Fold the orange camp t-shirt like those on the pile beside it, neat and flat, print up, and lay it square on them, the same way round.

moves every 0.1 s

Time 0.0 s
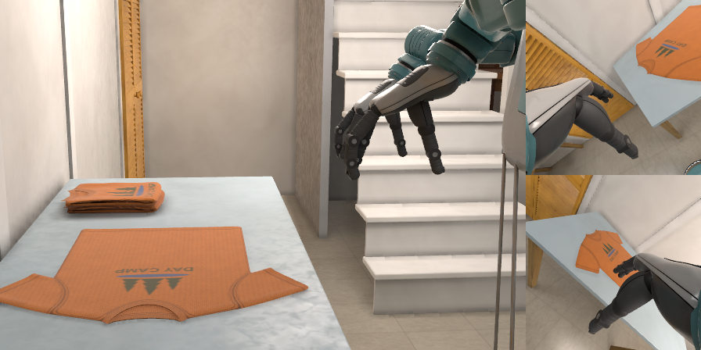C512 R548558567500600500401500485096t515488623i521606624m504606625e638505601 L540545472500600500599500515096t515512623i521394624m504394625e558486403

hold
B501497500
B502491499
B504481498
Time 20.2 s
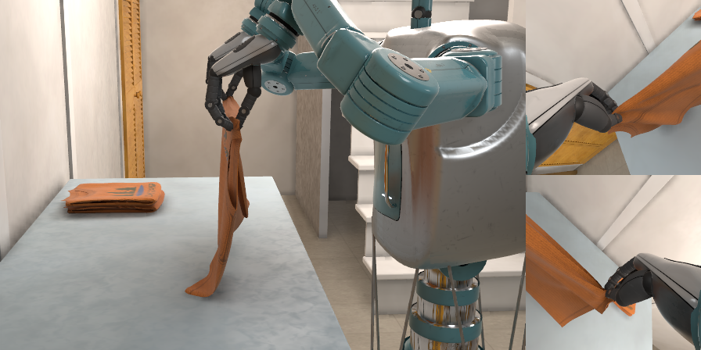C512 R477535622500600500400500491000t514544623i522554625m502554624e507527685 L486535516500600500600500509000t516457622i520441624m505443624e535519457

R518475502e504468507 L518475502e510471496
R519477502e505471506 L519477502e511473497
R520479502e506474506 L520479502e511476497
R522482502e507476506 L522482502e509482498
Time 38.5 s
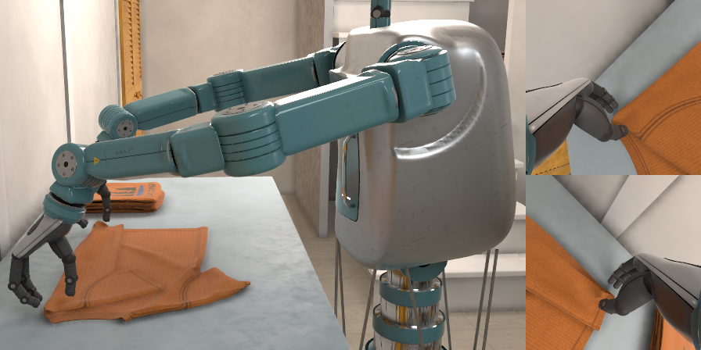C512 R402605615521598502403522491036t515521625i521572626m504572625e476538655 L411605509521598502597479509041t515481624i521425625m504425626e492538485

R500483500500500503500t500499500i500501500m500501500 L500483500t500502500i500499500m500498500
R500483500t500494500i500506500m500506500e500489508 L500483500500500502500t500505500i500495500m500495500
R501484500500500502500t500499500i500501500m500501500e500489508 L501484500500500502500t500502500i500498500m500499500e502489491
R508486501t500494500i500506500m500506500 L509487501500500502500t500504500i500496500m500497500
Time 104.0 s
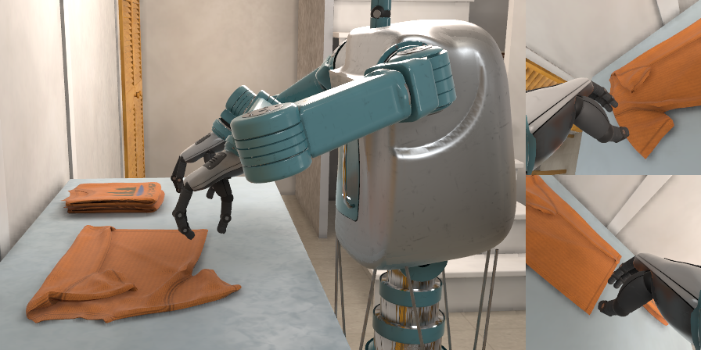C512 R460592617498600500400498497036t515520624i521571625m504572625e505558688 L472587535498600499589502545045t515483624i521424626m504423625e498538474

R506515498500501500500t500503500 L513516508500490500500t500498500i500501500m500502500e487500518
R505515499i500498500m500499500 L512517507500491500500t500495500i500504500m500502500e489501517
R504515499t500511498i500493498m500497499 L510516506500493500500t500500501i500501500e491501516
R502515499500501501500t500502500i500499500m500499500 L508517505500495500500t500496500i500503500m500502500e492500513
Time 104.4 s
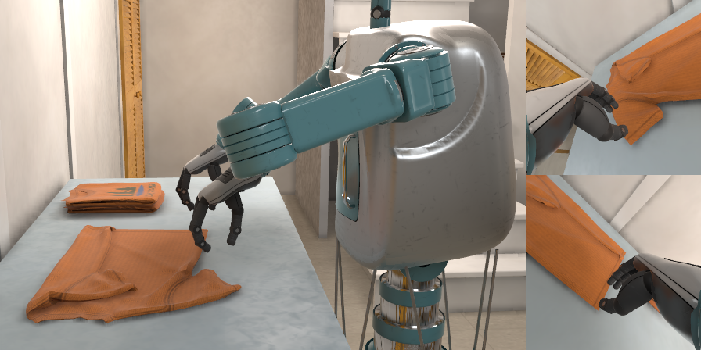C512 R462598616498600500400498498029t515525624i521567625m504570625e507560688 L477594538498600499583502556038t515479624i521427625m504425625e494538481

R501515499i500502500 L506518504500496500500t500501500i501500500m500501500e493499512
R501515500500500500500i500504501m500501501 L504518502500497500500m500501500e494497511
R501515500 L503517501500498500500t500501500e495497509
R500514500 L501517501m500501500e498501506
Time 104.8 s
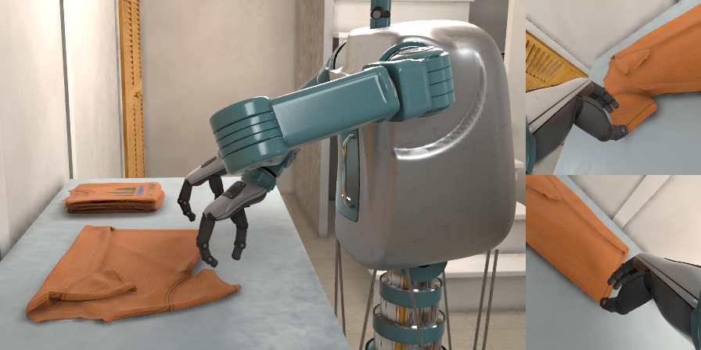C512 R462605616497600500400497498029t515525624i521569625m504570625e509563687 L479601539497600498580503560038t515480624i522427625m504426625e491537485

R500513500 L500518500t500498500i499501500m500502500e500506504
R500512500 L501518500t500495500i499503500
R500512500 L500518500t500498500i500502500m500502500
R500510500 L500516500t500496500i500503500
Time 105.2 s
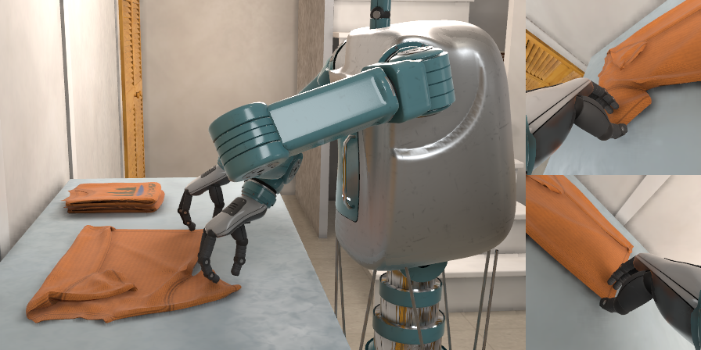C512 R462610616498600500400498498030t515525624i521569625m504570625e510564687 L479608539498600499580503560033t515477624i521429625m504428625e491540486

R500508500 L500514500t500501500i501500500
R500505500 L500508500i500499500
Li500499500
hold
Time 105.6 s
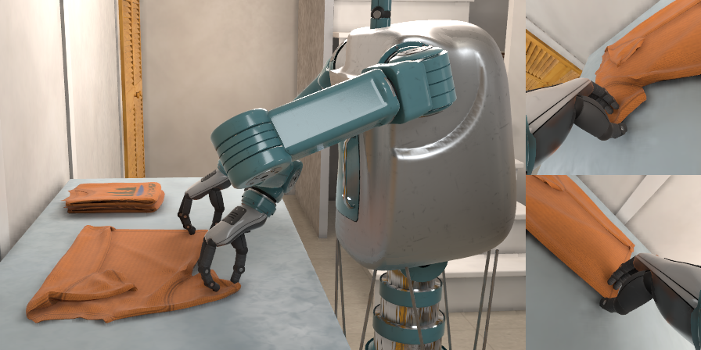C512 R462612616497600500400497498030t515525624i521569625m504569625e511565687 L479612539497600499580503560032t515476624i521430625m504429625e492542487

hold
R499502500t500502500m500499500 Lt500501500
Rt500503500i500498500m500497500 L499502499t500496500i500502500m500501500
R498502500t500504500m500499500 Lt501492498i500505499m500503499
Rt501509498i500496499m500498499 L498502498
R498502500t501513497i500493498m500497499 L498502498t501489497i499507498m500504499
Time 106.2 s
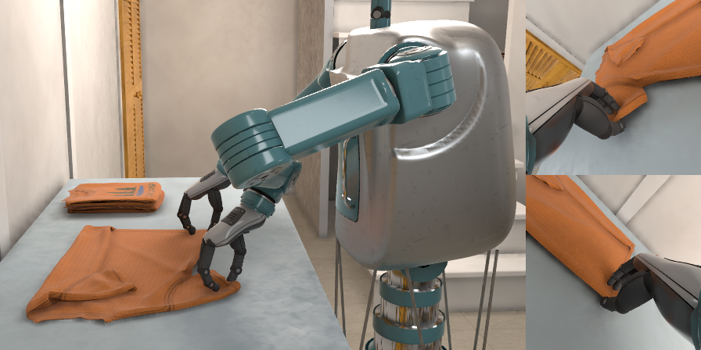C512 R462612616497600500400497498022t516529624i521566625m504567625e510565687 L479612539497600499580503560021t516469622i521434624m504432624e492542486

R498502500t501510498i500495499
Rt500508498i500495499m500497500 L499501499i500504499m500502500
R499501500t500506499i500496500 L499501499t500497500i500503500m500502500
R499501500t500505499m500497500 L498501499t500498500
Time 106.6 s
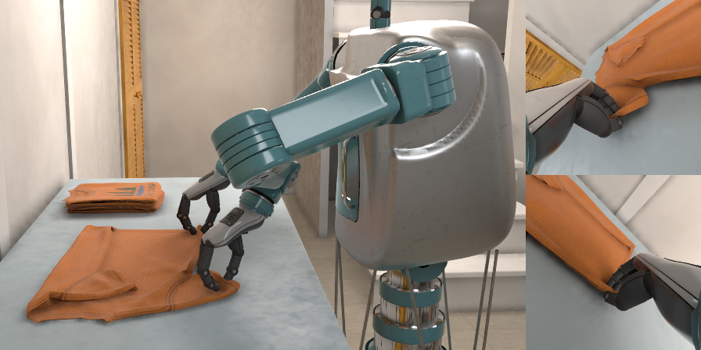C512 R461612616497600500400497498007t516539622i521560624m504563624e510565687 L478612538497600499580503560011t516463621i521439623m504435624e492542486

R498501500t500504499i500496499 L498500499t500497500i500503500m500502500
Rt500504499i500496499m500497500 L499500499t500497500i500503500
R499501500i500496499 L499501499t500497500m500502501
R499501500m500498500 L499501499i500503500
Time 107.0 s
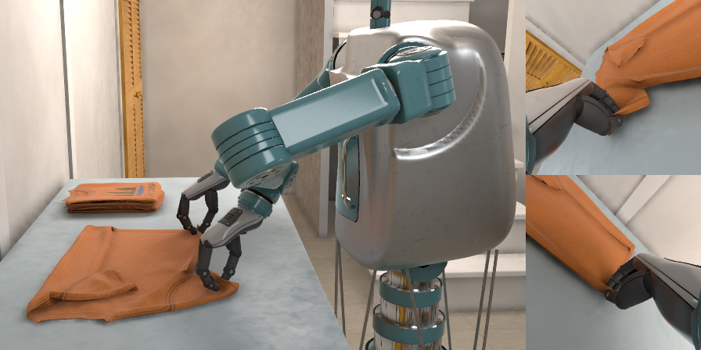C512 R460612616497600500400497498002t516542621i521557623m504560624e510565687 L477612538497600499580503560005t517460621i521442623m504438624e492542485

R498501500t500503500m500498500 L498501499t500497499m500502500
R498501500t500503499i500497499 L498501499i500503500m500502500
R498501500t500504499m500498500 L499501499t500497499m500502500
Ri500496499 L499501499i500502499
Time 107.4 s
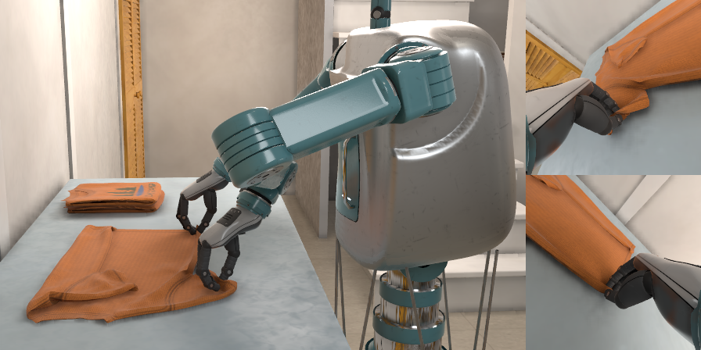C512 R460612616497600500400497498000t516542622i521557623m504558624e510565686 L477612537498600499580503560001t516459621i521444624m504441624e492542485

R498501500 L498501499t500497500i500502499m500501500
R498501500t500504499m500499500 L498501498m500501500
R498501500 Lm500501500
Rm500499500 Lt500496499i500503499m500501500
Rt500505498i499496499
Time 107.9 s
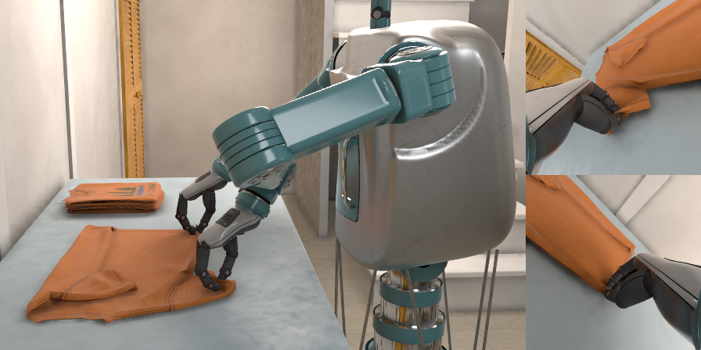C512 R459612616497600500400497498000t516542622i521556624m504557624e510565686 L476612537498600499580503560000t516458622i521444623m504443623e493541484

R499501501
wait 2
R498498501m500499500 L498494500498500498500
R497494501500500499500i500496499 L496488500497500496500e495488504
R496491500500500498500 L494483501496500494500
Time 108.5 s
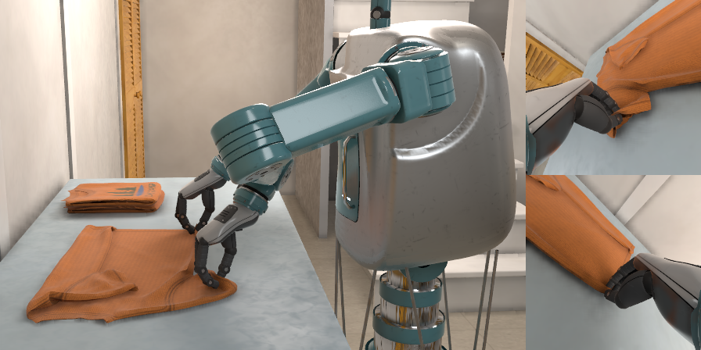C512 R459611616498600500400498498000t516542622i520556624m504557624e509564686 L476610537500600496580502560000t516458622i521444623m504442623e492539485

R496490500500500498500t501506498 L493481501495501493500i500504499m500501500
R494490499500500498500i500495499 L491480501494503493500e492478508
R492490500500500497500 L489479501494504493500t500496499e491471510
R491490500500500497500m500499500 L486478501494504492500e491466512
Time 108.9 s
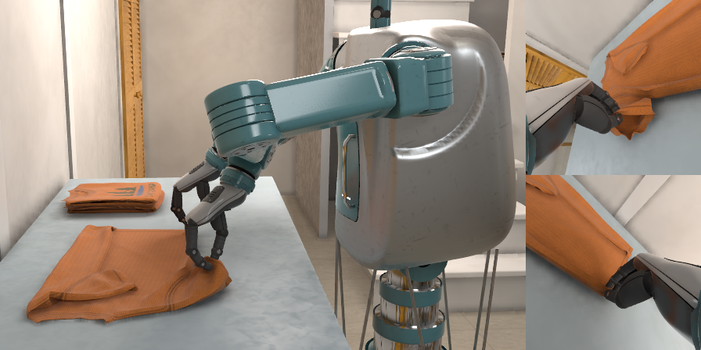C512 R456607616502600500400502498000t516542622i521556624m504556624e506563686 L473601537510599488582499557000t516458622i521444624m504443623e489530488

R491491500500500497500t501507498 L484479501493505492500i499504499m500501500e492466513
R490491500500500497500m500498500 L481480501493507492500t500495498i499505499e495473511
R489492500500500497500i500495498 L480481501493508493500e497480509
R489494499501500497500 L479484500493510494500m500501500
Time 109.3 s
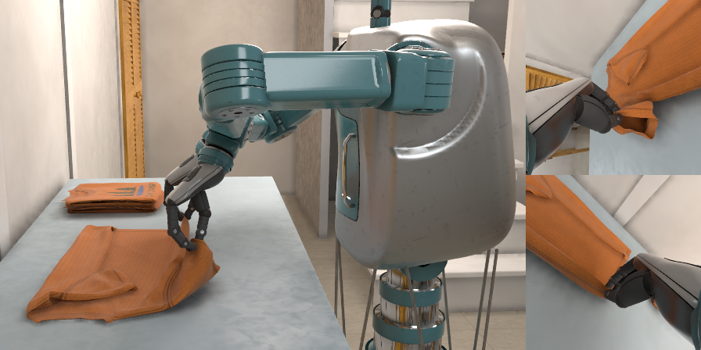C512 R452603616506600500400506498000t516542622i521556625m504556624e503560684 L465593537519595477587494550000t516458622i521444624m504444624e486519493

R489495499t501508497i500494498m500498499 L478486501494511494500
R488495500500500498500 L477488501494512495500i500505498
R488496500500500497500i499494498 L476490501495514495500m500501500
R488497499500500497500 L476493500495515496500
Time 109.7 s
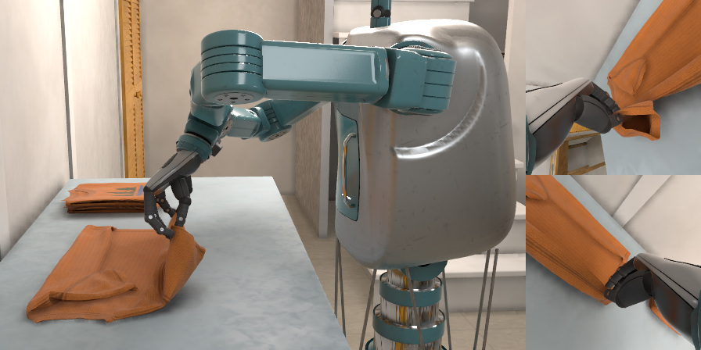C512 R448601616510600501401510498000t516542623i521556625m504555624e500559682 L456587537522591465594491534000t516458622i521445624m504444624e486514496

R489499499500500497500 L476495499496516497500
R489500500500500497500 L476497500497517498500
R489500500 L476498500499517498500t500494498
R490501500500500498500 L478501499500516498500
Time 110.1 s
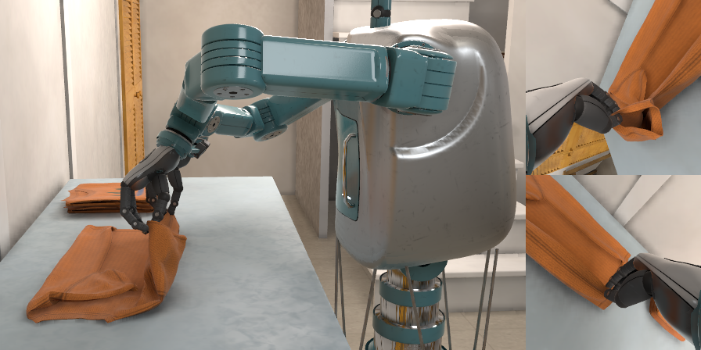C512 R443601616514599501401514498000t516542622i521556625m504555624e497559679 L446586536516588456599488511000t516458622i521445624m504444624e486513496

R491502500500500498500 L480502499501515498500
L488502499501510499500
R498500500
L500500500
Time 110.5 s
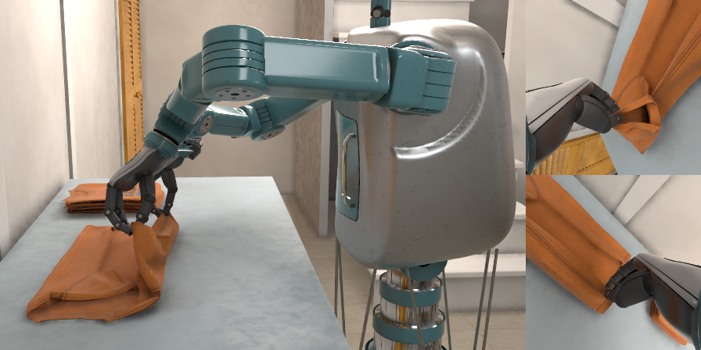C512 R441601616516599501401516498000t516542622i521556625m504555624e496559678 L440587536511589455599486497000t516457622i521444624m504444624e486513494

hold
hold
hold
R500500500500500499500
hold
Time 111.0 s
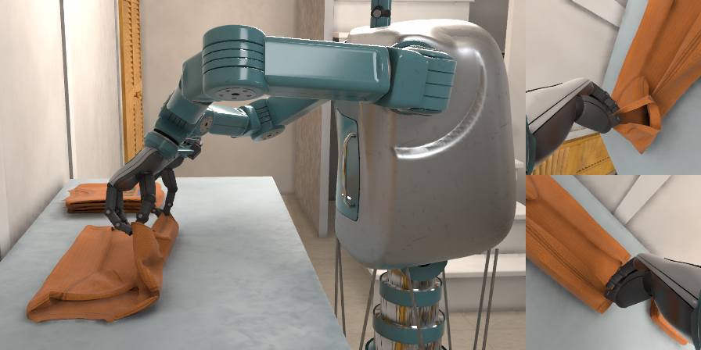C512 R441601616516599501401516498000t516542622i521556625m504555624e496559678 L440586536511589455599486497000t516457622i521444624m504444624e486513494

hold
hold
R497501500e497497500 L492502500501505499500
R493502500500499499500 L484504500502510498500
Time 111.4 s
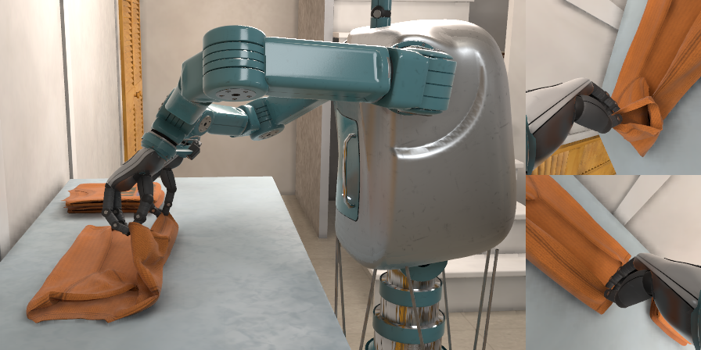C512 R440602616517599501401517498000t516542622i521556625m504555624e496558678 L438587536510589455599485492000t516457622i521444624m504444624e486513493

R491503500500499497500 L480506500503512497500
R491504499500500497500 L479507500504513497500
R491504500500500498500 L479509499505513496500
R491505499500500498500 L479511499506512496500
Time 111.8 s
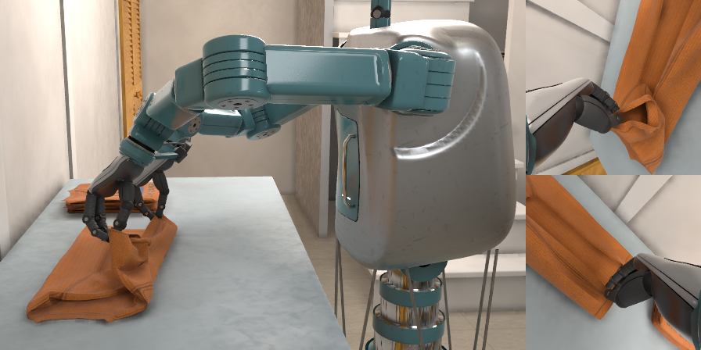C512 R436603616520598501402520497000t516542622i521556625m504555624e493558676 L429590536507591459594481474000t516457622i521444624m504444624e487516492

R491505500500500497500 L480512499507511495500
R492505500 L481513499507509495500
R493504500500500498500 L482513499506508495500
R494505499500500498500 L484514500506507495500
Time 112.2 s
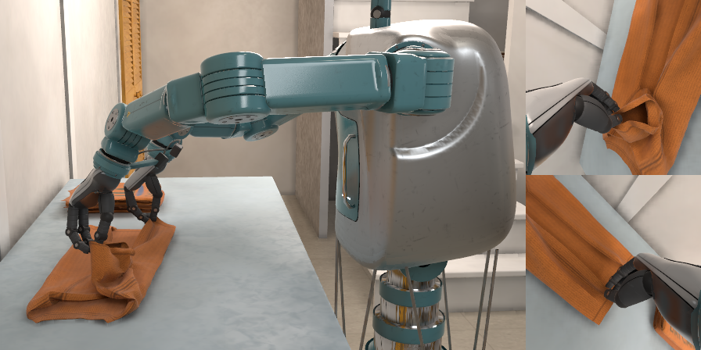C512 R433605615524597501403524497000t516542622i521556625m504555624e492558673 L421596536510594466588476460000t516457622i521444624m504444624e486522492

R494506500500500498500 L487514500506506495500
R495506500500500498500 L489514500506505495500
R497504500500500498500 L491512500505504496500
R498503500 L493510500504502497500
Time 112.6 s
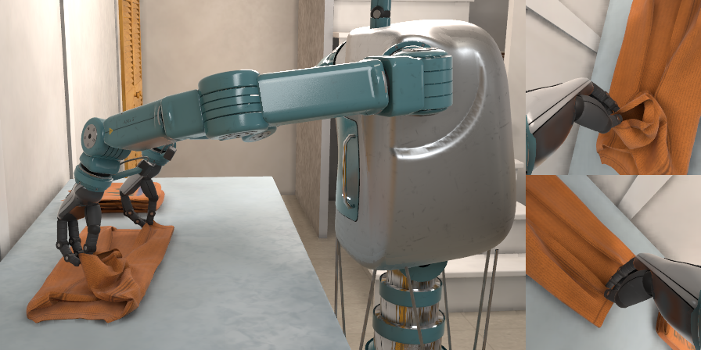C512 R432607615527596501404527497000t516542622i521556625m504555624e491558671 L417601536514595473584474452000t516457622i521444624m504444624e486528496

R498502500 L496505500502501498500
R499501500
hold
hold
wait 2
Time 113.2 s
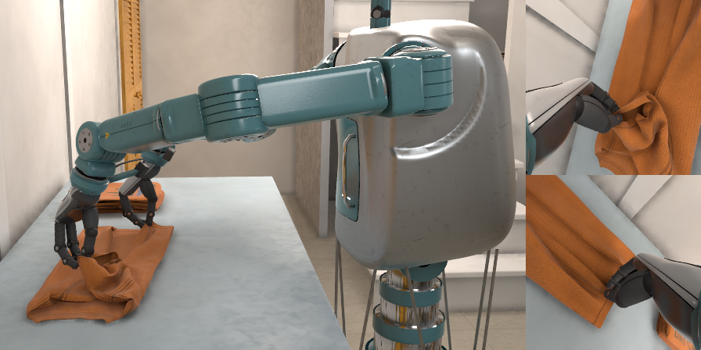C512 R431608615527596501404527497000t516542622i521556625m504555624e490558671 L417602536516595474583473451000t516457622i521444624m504444624e485529497

R498501500500500499500 L499503500501500499500
R496502500 L498505499502501498500
R494503500500500499500 L497508499502501497500
R494504500500500498500 L496508499502501497500
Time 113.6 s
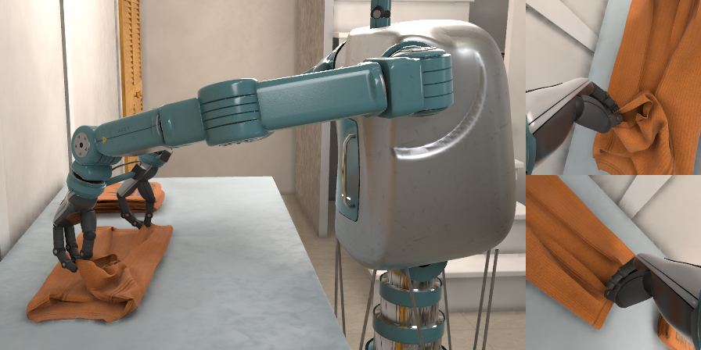C512 R430608615528596501404528497000t516542622i521556625m504555624e490558670 L416604536518595476582472450000t516457622i521444624m504444624e485531498

R494504500 L496509500503501497500
R493504500500500499500 L497509500503501497500
R494504500500500499500 L497508499502501497500
R495503500 L498506499502501498500
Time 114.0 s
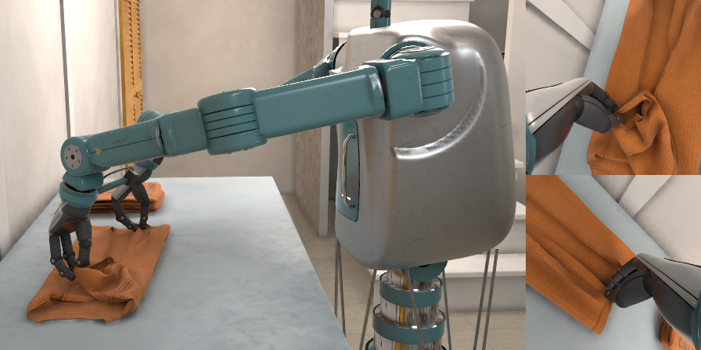C512 R427610615530595501405530497000t516542622i521556625m504555624e488558667 L415608536522595479580470448000t516457622i521444624m504444624e485535503

L499504500
hold
hold
hold
R499500500t501507498 L499499500
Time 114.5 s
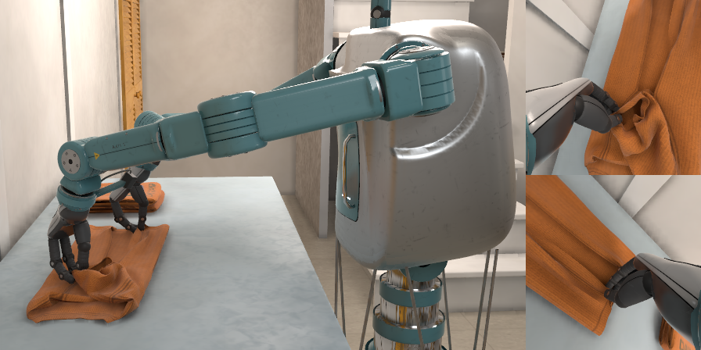C512 R427610615530595501405530497000t516542622i521556625m504555624e488558667 L414609536522595480579470447000t516457622i521444624m504444624e485536504

R498499500500500499500t500502499i500497499m500501500 L498499501t500495499
R497499500t500495501i500502500m500504501 L497498502t500499500i500502499m500499500
R497499500t499492502i500504501m500505502 L497499502t500505502i500498501m500496501
R497498500t499487502i500509501m500508501 L498499501t499513502i500492501m500492501
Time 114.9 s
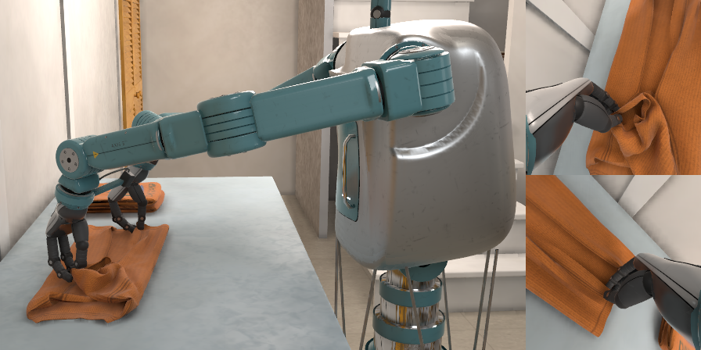C512 R426610616531595501405531497004t516538623i521557625m504559625e488557666 L413608537522595480579470447000t516458623i521444624m504443624e484536506

R497498499t500493501i500505501m500503500 L498499501t499510502i500495501m500496501
R497498499t500492500i500507500m500507500 L498499502t500512501i500491501m500493501
R497498500t500499500i500501500m500501500 L497499502t500504500i500498500m500498500
R497498500t500494500i500506500m500506500 L497499502t500507500i500493500m500493500
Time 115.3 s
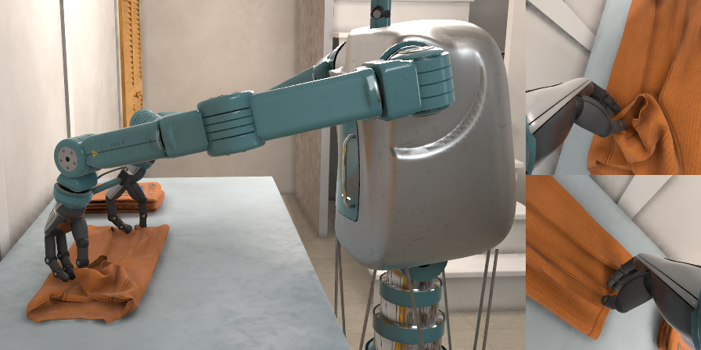C512 R424609615531595501405531497021t515529624i521565625m504565625e487557665 L412608538522595480579470447021t515471624i521435626m504436625e484536508

R497499500t500498500i500502500m500502500 L498499501t500501500i500499500m500499500
R497499500t500493500i500507500m500507500 L498499501t500506500i500494500m500494500
R498498500500500501500t500498500i500501500m500501500 L498498501t500502500i500498500m500498500
R501493500500499502500t500494500i500506500m500506500 L499494501501500501500t500507500i500493500m500493500
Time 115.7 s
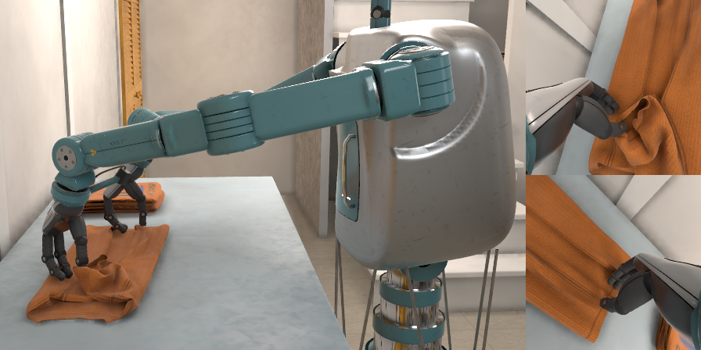C512 R423608615531595501405531497031t515524624i521570626m504570625e486556664 L412607538522595480579470447030t515475624i521431625m504431625e484536510

R504489501500499504500t500498500i500501500m500501500 L501489499503500502500t500502500i500498500m500498500
R505484501500499506500t500493500i500507500m500507500 L503485497504500504500t500506500i500495500m500495500
R506482500499499506500t500498500i500501500m500501500 L504483496505500505500t500502500i500499500m500498500e504486469
R507480500499498507500t500493500i500506500m500506500 L504481496505501505500t500504500i500496500m500496500e505485470
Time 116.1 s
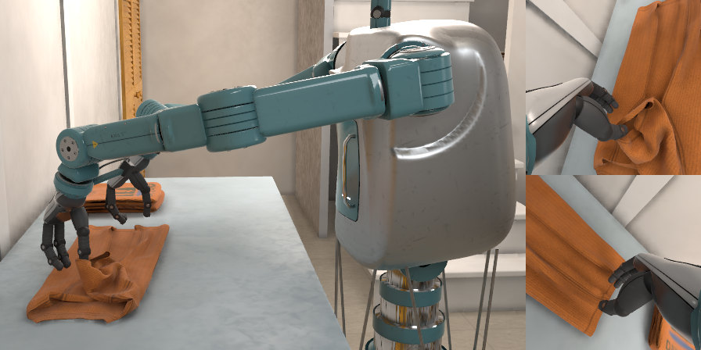C512 R425602615524597501403524495040t515519624i521575626m504575625e488556669 L412602537517597485581477446039t515480624i521426625m504426625e485533500

R508479501500498507500t500498500i500501500m500501500 L505480496505501505500i500498500m500498500
R507479500500498507500t500493500i500507500m500507500 L505481497505501505500t500503500i500497500m500498500
R506479500499498507500t500499500i500501500m500501500e504492512 L503481497505500505500m500498500
R506483500499499506500t501494500i500506500m500506500 L503484497504500504500t500502500i500498500
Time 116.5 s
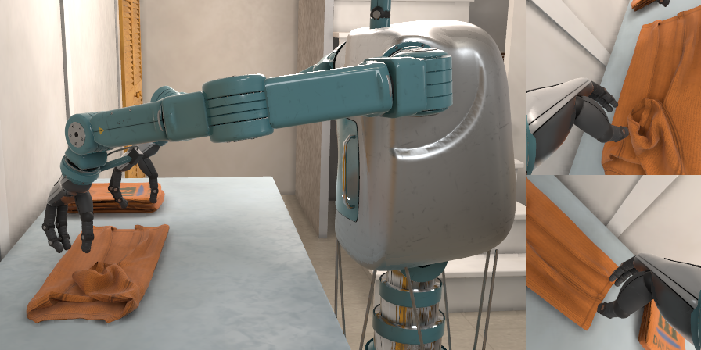C512 R427594615513599501401513492050t515514624i521579626m504579625e490554674 L414594536510599491582487444044t515483624i521423625m504423625e488528489

R505487500500499504500t501494500i500506500m500506500 L503487498504501503500
R503493500500499502500 L502493499
hold
hold
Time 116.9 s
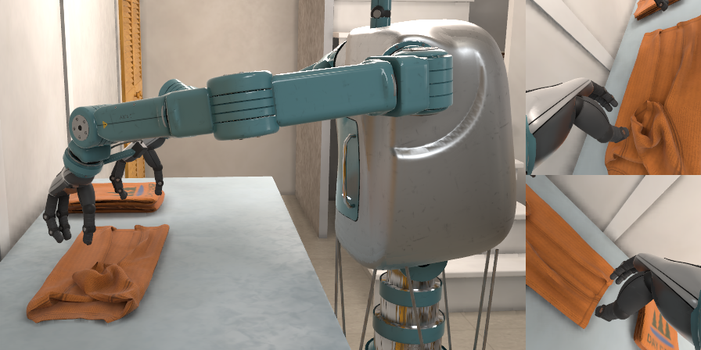C512 R429590615509600501401509491061t515509624i521585626m504585625e491553676 L414590536507600495581491442047t515484624i521422625m504422625e489527485

Rt500499500
hold
Rt504502501i500504499m500501500
Rt530519499i501519497m500512501
Rt551543486i503538488m500535498
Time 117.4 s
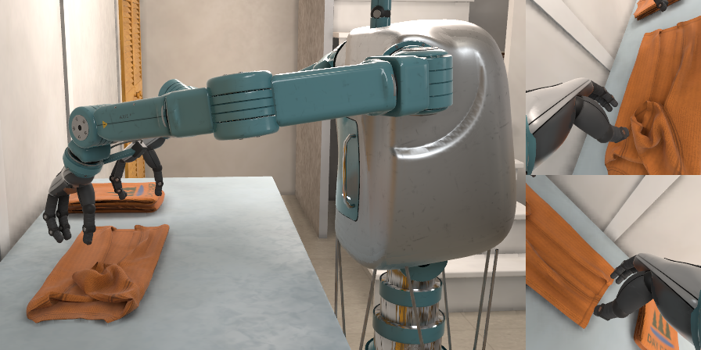C512 R429590616509600501401509491063t524512626i521591625m504588626e491553676 L414590536507600495581491442047t515484624i521422625m504422625e489527486

Rt550565468i505547478m500555486
Rt520573455i504533481m501549481
Rt491558461i502517487m501528483
Rt483532479i501507493m501511491
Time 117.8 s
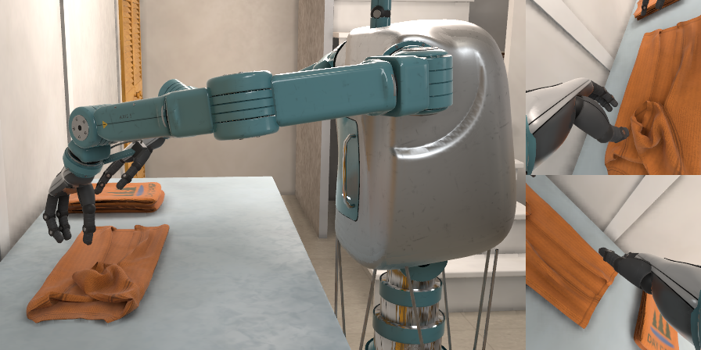C512 R429590615509600501401509491036t571590582i526637604m504646610e491553676 L414590536507600495581491442047t515484624i521422625m504422625e489527486

Rt487512493i501507493m500508492
Rt493504499m500506494
R503500497500499501500t495502499 L501500498500498500500t501499500i500501500m500501500
R507501492499498502500t497502499 L504500497500495500500
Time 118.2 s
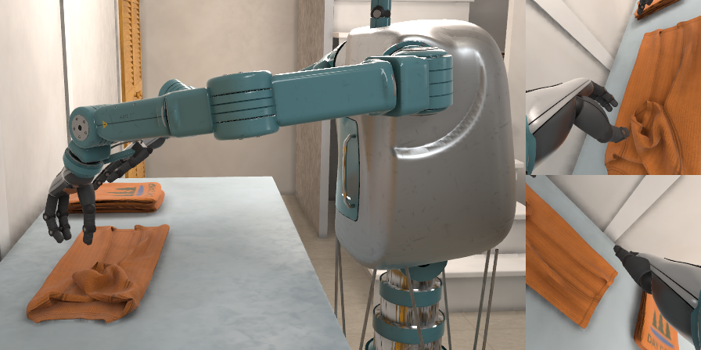C512 R429590615508600501401508491030t557603575i527644597m505653602e491553676 L414590536507600495582491443046t515484624i521422625m504422625e490527485

R512501487499496503500i500500499 L507500495500494500500t501497500
R514502484499495504500 L508500494500493500500t500493499i500504499m500502499
R516502482499495505500 L509500494500492500500t500499500i500501500m500501500
R517503480498494505500t501500500 L509500493500491500500t500496500i500504500m500502500
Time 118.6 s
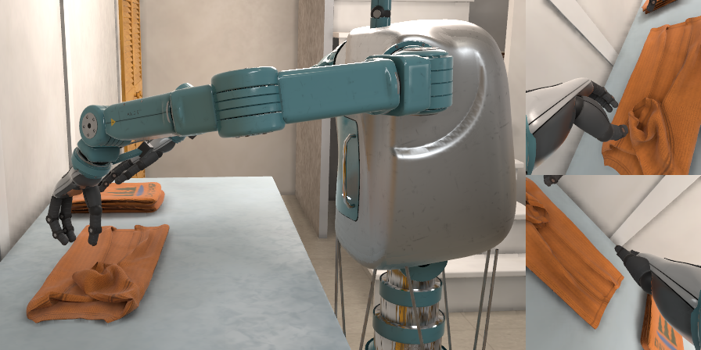C512 R434591609503600500401503484029t556604575i527643597m505653602e492555676 L418590533508600496587491452039t515479624i521425625m504424625e492525481

R517503479498493505500 L510500493500491500500t500500501i500501500
R518505478498493505500 L511501493500490500500t500499500
R518506477498493505500 L511501494500490500500t500494499i500504500m500502500
R518507476497492505500t498501500 L510501494500491500500t500499500i500500501m500500501
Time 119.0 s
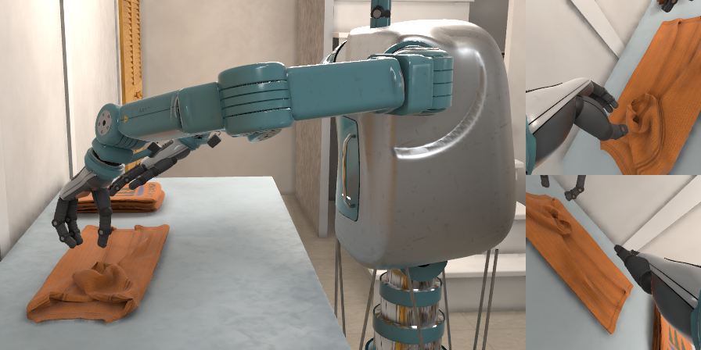C512 R441593599495600497403494475030t557603574i527644596m505654602e494559675 L422590531508600497593492465036t515478624i521427625m504426625e494524477

R517508475497492505500 L510501494500492500500t500496500i500502500m500501500
R517508474497492505500e502509493 L510501494500492500500t500501501i500501500m500502500e504495493
R517509473497491505500t501500500 L510502494500492500500t500499500i500503500m500502500
R516510473497491505500 L509502495500493500500t500495499i500505499m500503499
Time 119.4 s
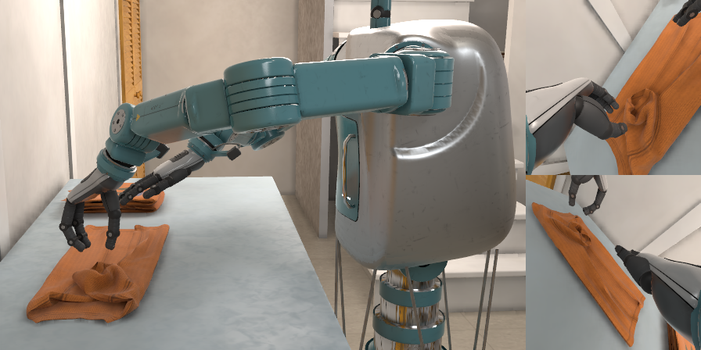C512 R448596588488599492408486463029t556604574i527644596m505654602e495564672 L426591528508600498597492476032t515476625i521429625m504428625e496522473

R515511473497491505500 L509502497500495499500t500499500i500503500m500504500
R514511473496491504500t499500500 L508502497500495499500t500497500m500501500
R513512473496490504500t498501500 L508503497500496500500t499500500m500501500
R512512472496490504500 L508504499500498500500t500499500i500501500
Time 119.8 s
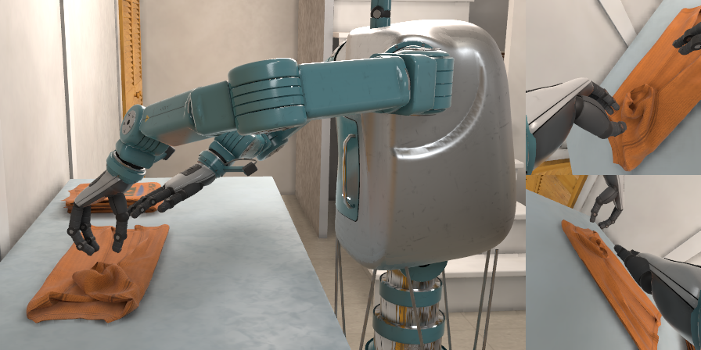C512 R454601577484597485415478452030t557603574i527644596m505654602e497569667 L430592527508600499598492483027t515473624i521432625m504430625e498523471

R510513472497491504500t500501500e501508488 L507505500500499500500t500496499i500504499m500503499
R509513473497491503500t499500500 L506508500t500499500i500502500m500504500
R507513473497491503500t501500500 L506511500t500498500i500502500m500501500
R506513473496491503500 L505515500t500501501m500500501
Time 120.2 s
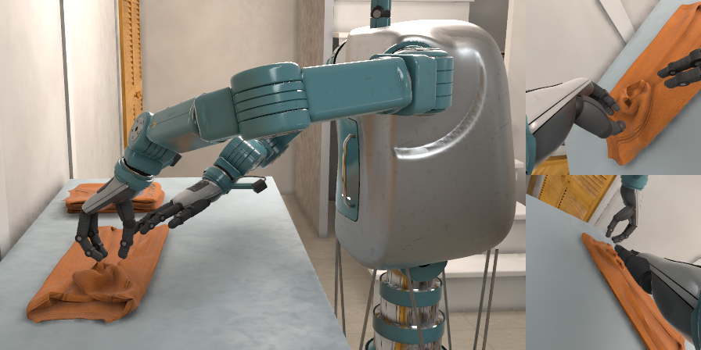C512 R458606565481596478423472442030t556604574i527644596m505654602e498572662 L433595527508600499598492484022t515471624i521435625m504433625e499524470

R505513473496490502500 L503516500t500501500i501500500
R504513472496489502500 L502516500t500497499i500502499m500502499
R503513471496489502500t499500500 L500514500t500498500i500502500m500502500
R503515473496490501500 L500513500t500498500i500503500m500505500
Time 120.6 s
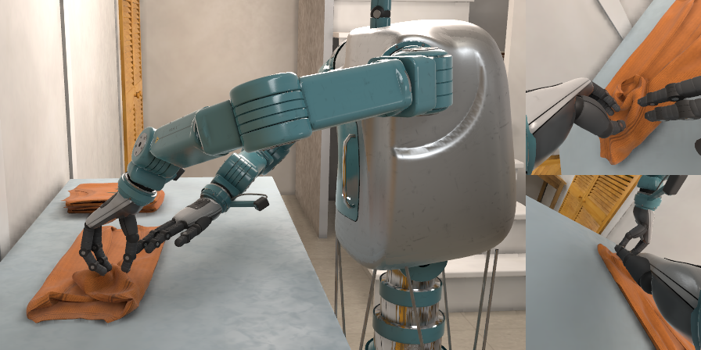C512 R459612552482594471434466433030t556604574i527644596m505654602e497575655 L433602527508600499598491484020t515469624i521436625m504434625e499528471

R502515478496492501500 L500512500t500498501
R501516484497494501500 L500512500t499500500i500500501m500502500
R500518491498497500500e501503493 L500512500t500496499i500502499e498503503
R500520497499499500500 L500510500t501491498i499506499m500502499
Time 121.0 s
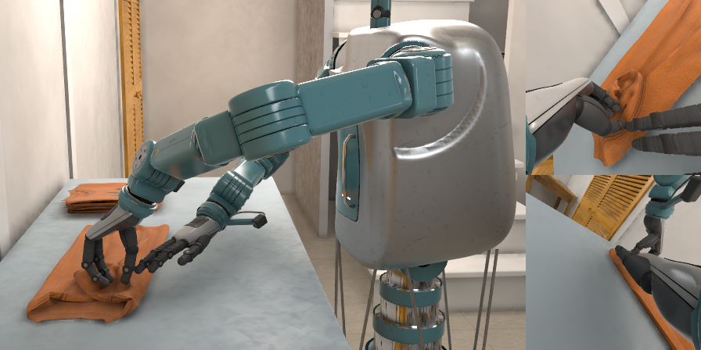C512 R460619545484592465440463429030t555604574i527644596m505654602e497576650 L433607527509600499598491484016t515468624i521438625m504437625e498530472

R500520500 L500509501t501487496i499509497m500504498
R500520500 L500508501
R500516500 L500506500m500503499
R500508500 Lt500496499
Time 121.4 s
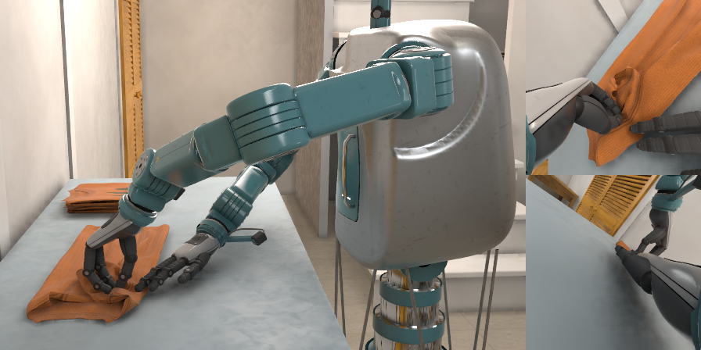C512 R460626545484592465440463429030t555604574i527644596m505654601e500579649 L433610527508600499598491484001t516459621i520444623m504441623e498532472

hold
Li500503499
Rm500498502 Li500504499m500501500
R500501500 Lt500496499
R500502500
R500503500m499498503 Lm500501500
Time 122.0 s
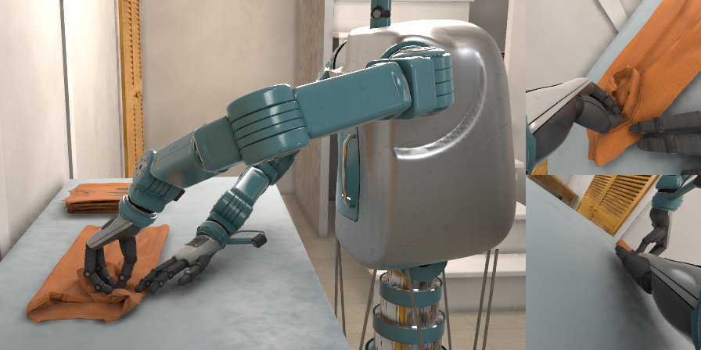C512 R460627545484592465440462429030t555604574i527644596m505655600e501579649 L433610527508600499598492484000t516458622i521444624m504442623e498532472

R500503500m499497503 Lt500495498i500505499
R500503500m499496504 Lm500501500
Rm499496505 Lm500501500
Rm499495505 L500501500
